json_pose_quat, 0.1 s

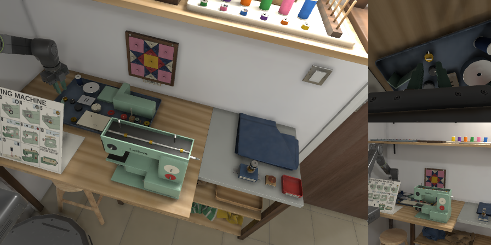R 679 55 77, 0 0 -100, 96 -26 0, 23. Base. Camera -12 -621 892, 64 5 -77, 22 -97 12
{"arm": {"position": [0.679, 0.055, 0.077], "rotation": [0.001, -0.795, -0.606, 0.001], "gripper": 0.023}, "base": [0.000, 0.000, 0.000]}

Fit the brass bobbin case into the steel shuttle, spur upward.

{"arm": {"position": [0.678, 0.053, 0.077]}}
